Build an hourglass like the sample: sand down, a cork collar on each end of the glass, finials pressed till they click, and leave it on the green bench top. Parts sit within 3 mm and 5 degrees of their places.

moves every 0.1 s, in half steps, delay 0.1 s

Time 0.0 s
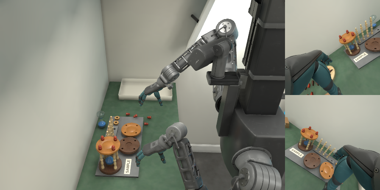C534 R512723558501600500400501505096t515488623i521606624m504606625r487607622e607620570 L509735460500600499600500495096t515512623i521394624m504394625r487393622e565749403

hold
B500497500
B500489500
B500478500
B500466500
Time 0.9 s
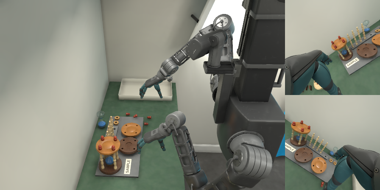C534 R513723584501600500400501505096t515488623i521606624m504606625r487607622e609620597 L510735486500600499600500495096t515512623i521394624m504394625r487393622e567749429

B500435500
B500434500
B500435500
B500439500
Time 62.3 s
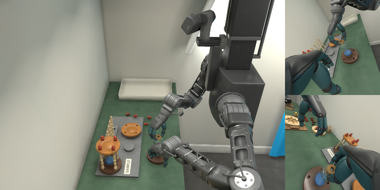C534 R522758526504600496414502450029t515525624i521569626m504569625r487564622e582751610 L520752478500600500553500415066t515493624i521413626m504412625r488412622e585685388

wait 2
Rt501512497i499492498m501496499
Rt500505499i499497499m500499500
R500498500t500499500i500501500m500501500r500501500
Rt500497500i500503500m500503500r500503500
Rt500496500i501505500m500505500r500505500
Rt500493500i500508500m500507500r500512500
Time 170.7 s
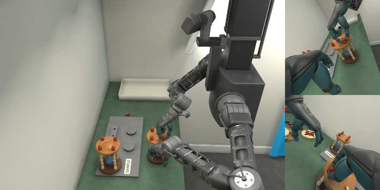C534 R529750518503599486402500479007t515531624i515562626m506544574r490541566e555736615 L520752478500600500553500415066t515493624i521413626m504412625r488412622e585685388

Rt503527489i505473488m500500497r500500497
Rt505538482i507465481
Rt505536482m500500497r500500497
Rm500500497r500500497
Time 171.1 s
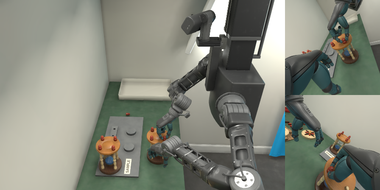C534 R529750518503599486402500479004t515533624i516560625m506544571r490541563e555736615 L520752478500600500553500415066t515493624i521413626m504412625r488412622e585685388

Rm500500497
Rt505535483m500500497r500500497
hold
Rm500500497r500501497
hold
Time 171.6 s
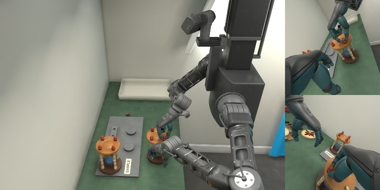C534 R529750518503599486402500479004t515533624i516560625m506544567r490541559e555736615 L520752478500600500553500415066t515493624i521413626m504412625r488412622e585685388

R500506500
R502512501m500500497r500501498
R501516503
R503520504
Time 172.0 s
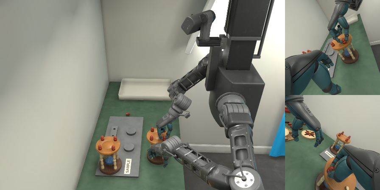C534 R529751518503599486402500479004t515533623i516560625m507544564r490542557e556736615 L520752478500600500553500415066t515493624i521413626m504412625r488412622e585685388

R503524502
R503528502
R504530505
R504528505
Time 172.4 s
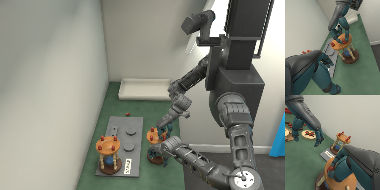C534 R529751517502599485402499478004t515533623i516560625m507544563r490542556e556736616 L520752478500600500553500415066t515493624i521413626m504412625r488412622e585685388

hold
hold
R503520502
R502512501t503527488i504473487m500501500r500501500
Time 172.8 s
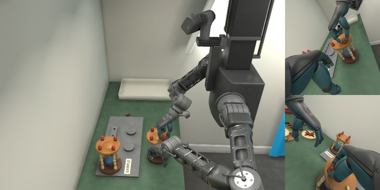C534 R529751518502599485402499478004t515533623i516560625m507544563r490542556e556736616 L520752478500600500553500415066t515493624i521413626m504412625r488412622e585685388

R500504500t501510497i501490497m500501500r500501500
R500498500t500499500i499501500m500499500r500499500
Rt500497500i499503500m500499500r500499500
Rt500496500i500505500
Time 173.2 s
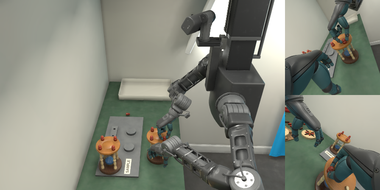C534 R529751518503599486402500479007t515531624i516562625m507544563r490542556e555736615 L520752478500600500553500415066t515493624i521413626m504412625r488412622e585685388

R500500500t501492500i500508500m500501504r500499504
R500496500t500495500i499505500m500500506r500499505
R498476503t500498500i499502500m500500506r500499505
R491456511501498503500m500500506r500499506e481482501
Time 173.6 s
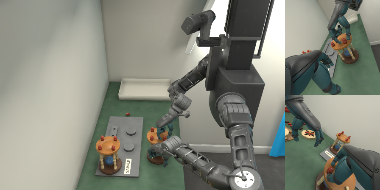C534 R529749518503599486402500479016t515525624i515569625m507544568r490541560e555736614 L520752478500600500553500415066t515493624i521413626m504412625r488412622e585685388

R467460534505486507500t500501501m500500505r500499505e480468535
R444476560511474513500m500499504e492456576
R427488581514468517500m500500502r500500502e506448600
R421496589513464518500m500500502e520440607
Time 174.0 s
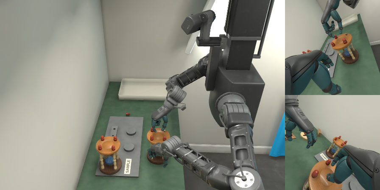C534 R518743530496600493407494463015t515526625i515568625m507543573r490540565e553727628 L520752478500600500553500415066t515493624i521413626m504412625r488412622e585685388

R422510591514462519500
R423522592513462521500
R430538592513462521500
R438550591514462519500
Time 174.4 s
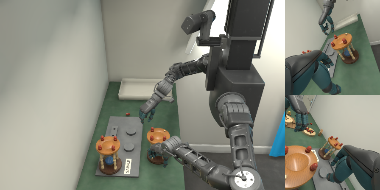C534 R500747550482598500424486437015t515526625i515568625m507544574r490540566e562715649 L520752478500600500553500415066t515493624i521413626m504412625r488412622e585685388

R448562590514462519500
R451568592513462521500
R458568596514462519500
R463560599514462519500
